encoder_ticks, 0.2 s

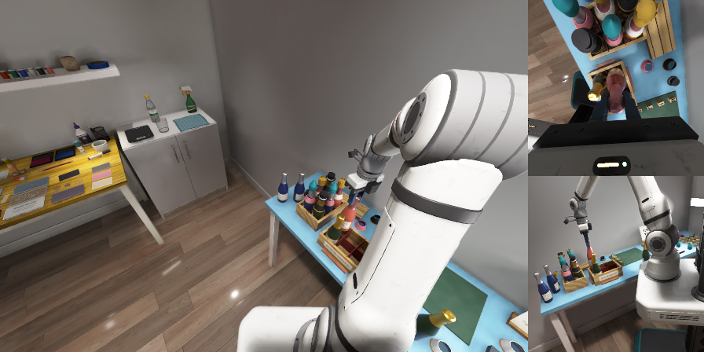R joints 23 16 115 0 50 -44, 477 -173 247, 0 0 -100, 36 -93 0, 26. Torso joints 496. Base. Head 1 42. Camera 8 151 775, 75 1 -66, 2 -100 0
2304,2226,3352,2046,2614,1550,26,496,0,0,2048,2058,2521

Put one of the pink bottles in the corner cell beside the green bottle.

2305,2230,3356,2046,2606,1549,0,496,0,0,2048,2058,2521
